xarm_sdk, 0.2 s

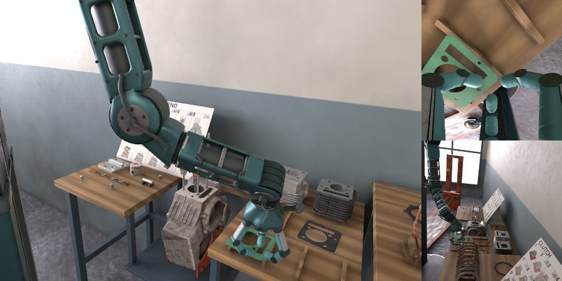R 384 -141 24, 0 0 -100, -78 -63 0, 31, tips 0 -24 136, 21 12 137, -20 12 137. Base. Camera -26 -502 485, 54 78 -32, 83 -56 4
arm.set_servo_cartesian([384.4, -140.8, 24.2, -180.0, 0.0, -51.1])
arm.set_gripper_position(180)
arm.move_thumb(0.0, -24.5, 136.3)
arm.move_index(20.8, 12.0, 136.6)
arm.move_middle(-20.2, 11.7, 136.6)
base.move(0.0, 0.0, 0.0)

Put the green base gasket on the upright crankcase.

arm.set_servo_cartesian([384.5, -140.9, 11.2, -179.6, -0.3, -51.1])
arm.set_gripper_position(181)
arm.move_thumb(0.0, -23.9, 136.2)
arm.move_index(20.7, 12.4, 136.5)
arm.move_middle(-21.2, 12.3, 136.5)
base.move(0.2, 0.0, 0.0)
